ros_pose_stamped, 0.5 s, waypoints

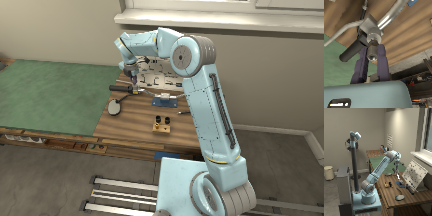R 520 403 164, 0 0 -100, -49 -87 0, 17. Base. Camera 12 194 647, 58 7 -81, 12 -99 0
pose: {position: {x: 0.5203, y: 0.4029, z: 0.1640}, orientation: {x: -0.967, y: 0.255, z: 0.002, w: 0.000}}
gripper: {position: 0.0165}
base: {forward: 0.0000, left: 0.0000, turn_left: 0.000}

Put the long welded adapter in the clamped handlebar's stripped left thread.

pose: {position: {x: 0.5174, y: 0.4057, z: 0.1557}, orientation: {x: -0.854, y: 0.520, z: -0.001, w: -0.002}}
gripper: {position: 0.0000}
base: {forward: 0.0001, left: -0.0002, turn_left: 0.000}
